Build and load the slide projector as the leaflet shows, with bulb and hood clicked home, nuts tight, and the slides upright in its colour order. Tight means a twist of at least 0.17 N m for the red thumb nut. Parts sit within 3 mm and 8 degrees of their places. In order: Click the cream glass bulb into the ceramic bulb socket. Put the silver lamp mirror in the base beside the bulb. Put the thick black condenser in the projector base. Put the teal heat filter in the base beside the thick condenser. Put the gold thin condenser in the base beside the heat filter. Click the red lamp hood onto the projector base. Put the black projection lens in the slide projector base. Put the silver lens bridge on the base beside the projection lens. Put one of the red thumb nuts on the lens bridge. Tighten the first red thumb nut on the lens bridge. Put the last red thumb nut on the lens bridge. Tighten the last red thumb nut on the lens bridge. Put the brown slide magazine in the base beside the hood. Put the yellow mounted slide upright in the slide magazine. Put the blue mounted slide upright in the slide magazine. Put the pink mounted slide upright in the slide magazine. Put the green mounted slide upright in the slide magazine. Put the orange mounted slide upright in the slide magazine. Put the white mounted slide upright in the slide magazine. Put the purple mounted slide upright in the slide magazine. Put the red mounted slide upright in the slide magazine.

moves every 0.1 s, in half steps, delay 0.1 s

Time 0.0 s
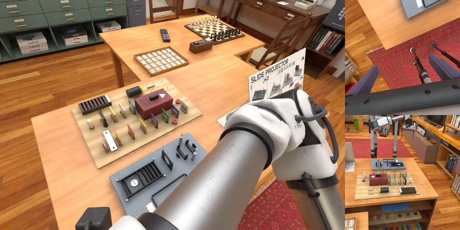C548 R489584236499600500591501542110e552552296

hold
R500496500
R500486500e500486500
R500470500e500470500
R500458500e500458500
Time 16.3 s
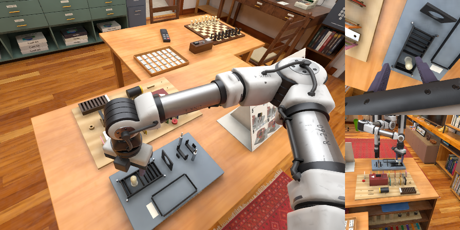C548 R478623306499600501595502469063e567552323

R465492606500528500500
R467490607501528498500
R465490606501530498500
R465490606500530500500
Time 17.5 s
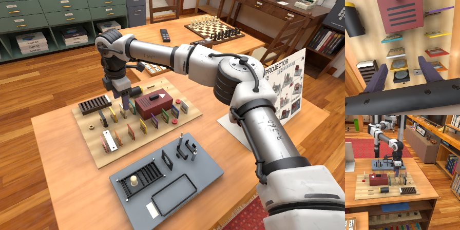C548 R458620368500600498561499421067e537555325

R498526506
R500514500
hold
hold
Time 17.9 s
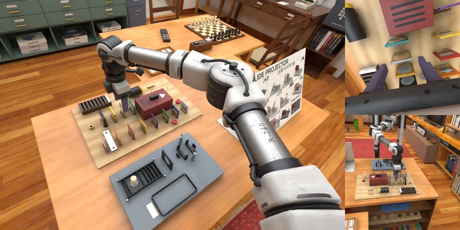C548 R457626371500600499558499419067e535558325

hold
R499510504
R498522506502500501500
R499530504
R500530500
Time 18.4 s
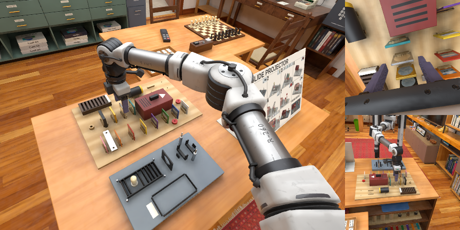C548 R457628371500600500558500419067e535559325

R500524500
R500516500
R500508500
hold
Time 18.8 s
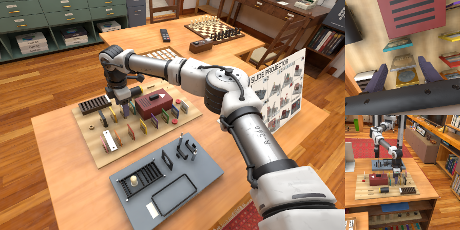C548 R457633372499600500558500419067e534562325

R500500500500500500477
hold
hold
hold
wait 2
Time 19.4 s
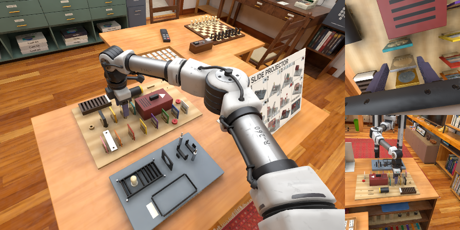C548 R457633372499600500558501419055e534562325

hold
hold
hold
R500500500500500500490
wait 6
R500486500
R500470497
R500452490
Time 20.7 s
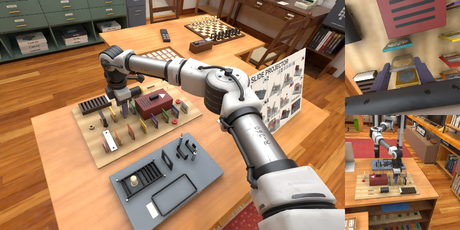C548 R457632372499600500558500419051e534561325

R502440478
R505438453
R505444427e546470501
R508458408
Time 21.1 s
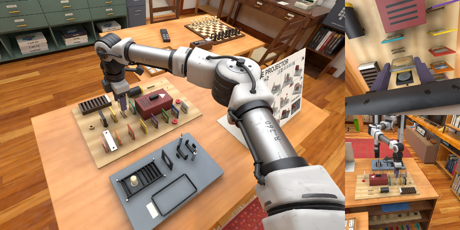C548 R457621366499600501558501419051e539554325

R508472398
R508484393
R509492391
R512498391
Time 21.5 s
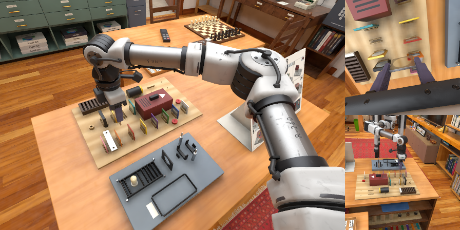C548 R459614345499600501558501419051e548549325

R515500393
R521500393
R526502395
R534504399498498499500
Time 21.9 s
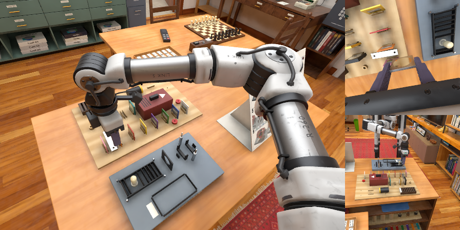C548 R462613322499600501558501419051e553547325

R540504406
R540510419
R537516432
R529526452e513518500
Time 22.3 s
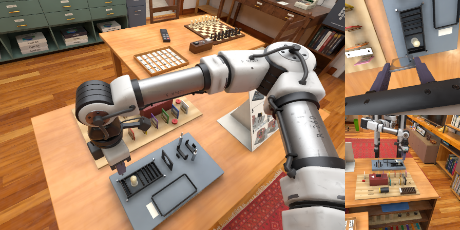C548 R470615302500600501559501419051e558545324

R517534470
R509532486
R502524494
R500514500
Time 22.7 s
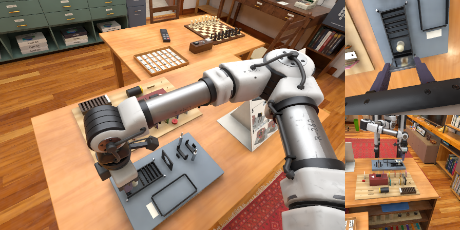C548 R475621294500600500559500419051e559549324

hold
hold
hold
R500502500
R500504500502502501500
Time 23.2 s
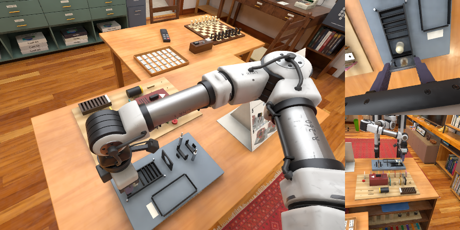C548 R475623294500600500559500419051e559550324

R498508499
R498510499
R500510500
R500510500
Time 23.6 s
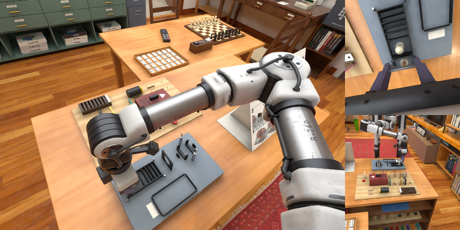C548 R475625294500600501558501419051e559550324

R500510500
R500510500
R500508500
R500508500
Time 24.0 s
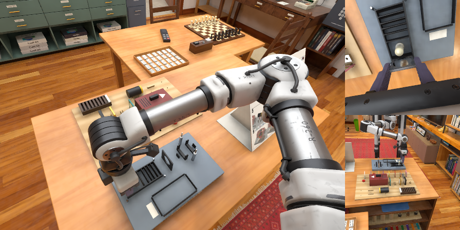C548 R475627294500600501558501419051e559552324

R500510500
R500510500
R500506500
hold
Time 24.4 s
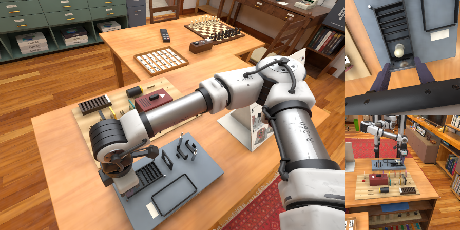C548 R475629294500600501558501419051e559553324

R500500500500500500514
R500500500500500500511
hold
hold
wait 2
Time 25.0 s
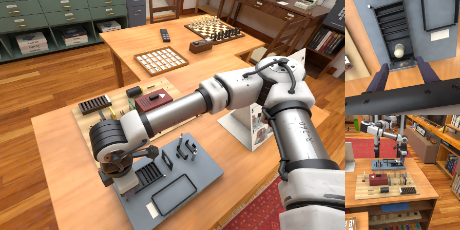C548 R475629294500600501558501419062e559553325

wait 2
R500486500
R497470503500500500506
R494456513
R484450529
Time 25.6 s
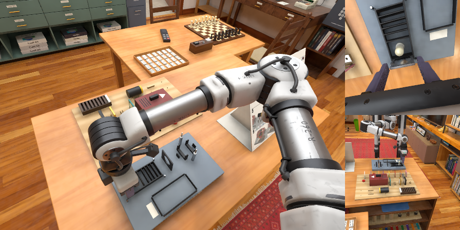C548 R475626295500600501558501419062e559551324

R470460556
R457476581
R451490592
R448498595
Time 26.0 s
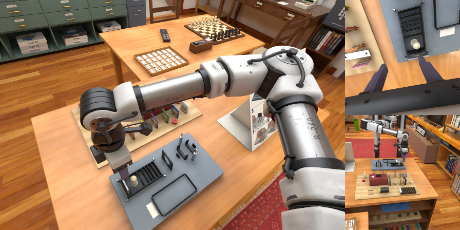C548 R469618306500600501558501419068e557547324

R447500596
R449500598
R449500598
R449502598
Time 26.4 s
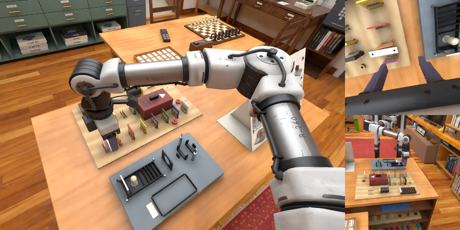C548 R457617327500600500558500419068e548549325

R448502595
R451502592
R456508583
R463516570
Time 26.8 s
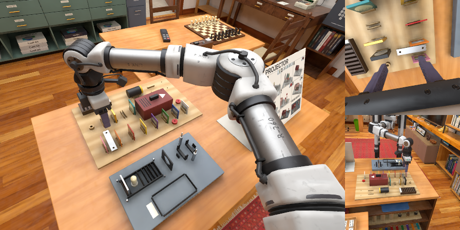C548 R447617347499600500558500419068e535551325

R473526552
R482534534
R490534515
R496526505
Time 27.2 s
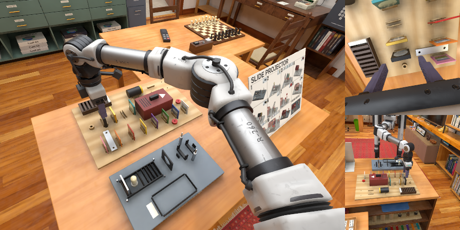C548 R440622359499600500558500419068e524556323

R500514500
R500504500500500500500
hold
R500500500
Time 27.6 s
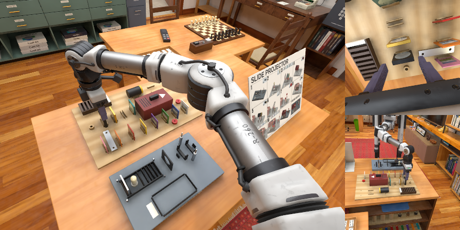C548 R440625359499600500558501419068e523557323

R500502500
R501512498500498500500
R500522497
R500528497
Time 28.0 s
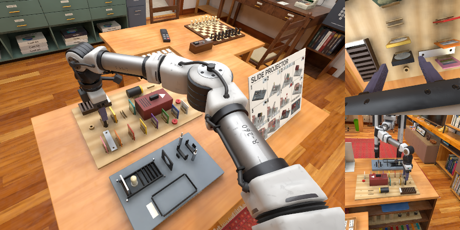C548 R440627359499600500559501419068e523558323

R500530500
R500528500
R500520500
hold
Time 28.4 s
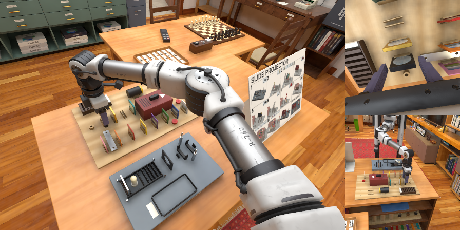C548 R440633359499600500559500419068e523561323

hold
R500500500500500500477
hold
hold
hold
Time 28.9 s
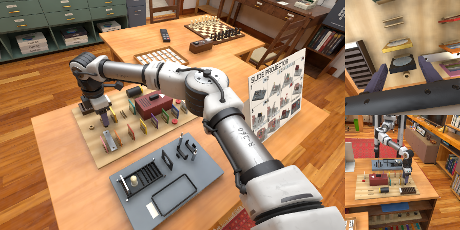C548 R440633359499600500559501419061e523562323

hold
hold
hold
R500500500500500500490
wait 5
R500484500
R501466498
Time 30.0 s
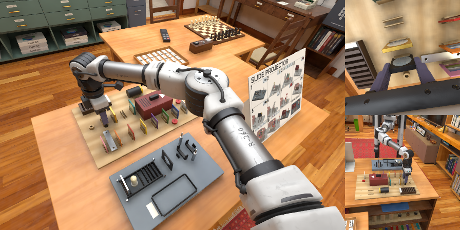C548 R440633359499600500559501419051e523562323

R508448491
R515438481
R533436460
R549442440
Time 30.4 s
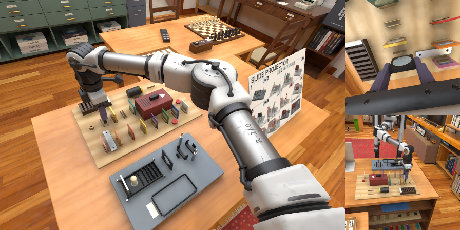C548 R442623357499600501559501419051e526556324

R564458425e586474508
R570474418
R571488413
R572494412
